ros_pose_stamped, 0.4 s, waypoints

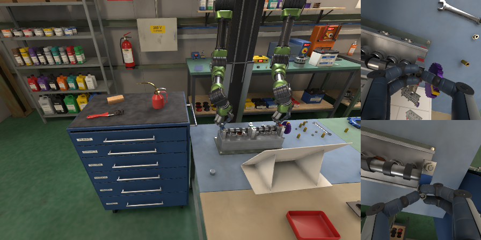R 484 -264 156, 1 -1 -100, 32 -95 1, 2, tips 0 -10 128, 12 8 130, -12 11 130. L 485 109 156, 1 -1 -100, -21 98 -1, 1, tips 0 8 128, 12 -12 131, -12 -8 130. Base. Camera 1364 -582 802, -83 4 -56, 6 100 -2
right_pose: {position: {x: 0.4835, y: -0.2645, z: 0.1559}, orientation: {x: 0.987, y: 0.163, z: 0.004, w: 0.005}}
right_gripper: {position: 0.0021}
right_thumb: {thumb_x: 0.0000, thumb_y: -0.0100, thumb_z: 0.1279}
right_index: {index_x: 0.0115, index_y: 0.0077, index_z: 0.1299}
right_middle: {middle_x: -0.0115, middle_y: 0.0108, middle_z: 0.1304}
left_pose: {position: {x: 0.4852, y: 0.1089, z: 0.1564}, orientation: {x: -0.103, y: 0.995, z: -0.005, w: 0.005}}
left_gripper: {position: 0.0014}
left_thumb: {thumb_x: 0.0000, thumb_y: 0.0084, thumb_z: 0.1285}
left_index: {index_x: 0.0115, index_y: -0.0118, index_z: 0.1307}
left_middle: {middle_x: -0.0115, middle_y: -0.0083, middle_z: 0.1298}
base: {forward: 0.0000, left: 0.0000, turn_left: 0.000}

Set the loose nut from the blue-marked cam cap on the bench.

right_pose: {position: {x: 0.4809, y: -0.2651, z: 0.1561}, orientation: {x: 0.942, y: 0.336, z: -0.001, w: 0.001}}
right_gripper: {position: 0.0000}
right_thumb: {thumb_x: 0.0000, thumb_y: -0.0037, thumb_z: 0.1244}
right_index: {index_x: 0.0115, index_y: 0.0015, index_z: 0.1260}
right_middle: {middle_x: -0.0115, middle_y: 0.0032, middle_z: 0.1266}
left_pose: {position: {x: 0.4840, y: 0.1075, z: 0.1557}, orientation: {x: -0.283, y: 0.959, z: -0.001, w: 0.000}}
left_gripper: {position: 0.0000}
left_thumb: {thumb_x: 0.0000, thumb_y: 0.0011, thumb_z: 0.1237}
left_index: {index_x: 0.0115, index_y: -0.0044, index_z: 0.1272}
left_middle: {middle_x: -0.0115, middle_y: -0.0031, middle_z: 0.1267}
base: {forward: -0.0001, left: -0.0001, turn_left: 0.000}
